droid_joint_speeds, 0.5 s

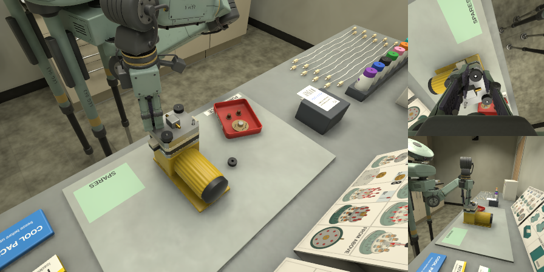R joints -33 120 61 107 52 105 -141, 543 -201 181, 0 0 -100, -81 59 0, 30. Torso joints 599. Base. Camera 879 -473 574, -38 56 -74, 81 58 2

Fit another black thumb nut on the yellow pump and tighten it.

[0.21, -0.32, -0.18, 0.00, 0.21, 0.30, 1.44, 0.85, 0.001, 0.000, 0.000, 0.000]
